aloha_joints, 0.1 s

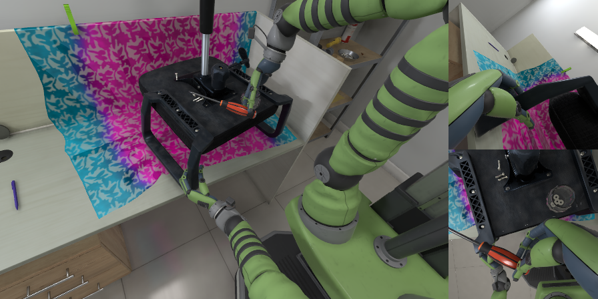R joints 97 -28 5 127 22 69 27, 180 -512 385, 57 55 -60, -28 -56 -78, 25, tips 14 23 148, 23 62 144, 6 63 144. L joints -33 94 29 86 -28 -54 58, 344 -527 138, -35 -94 0, -94 35 1, 21, tips 16 -26 149, 23 -64 141, 6 -60 141. Torso joints 470. Camera 537 -123 785, -39 -52 -76, -87 49 11
[-0.577, 1.640, 0.504, 1.499, -0.494, -0.941, 1.004, 0.18, 0.016, -0.026, 0.149, 0.023, -0.064, 0.141, 0.006, -0.060, 0.141, 1.690, -0.492, 0.093, 2.220, 0.376, 1.200, 0.466, 0.21, 0.014, 0.023, 0.148, 0.023, 0.062, 0.144, 0.006, 0.063, 0.144, 0.470]

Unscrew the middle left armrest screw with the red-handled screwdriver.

[-0.562, 1.616, 0.500, 1.628, -0.433, -1.066, 0.923, 0.05, 0.018, -0.047, 0.147, 0.021, -0.043, 0.134, 0.006, -0.057, 0.139, 1.689, -0.494, 0.092, 2.222, 0.377, 1.200, 0.465, 0.08, 0.018, 0.059, 0.144, 0.020, 0.041, 0.136, 0.006, 0.050, 0.138, 0.470]
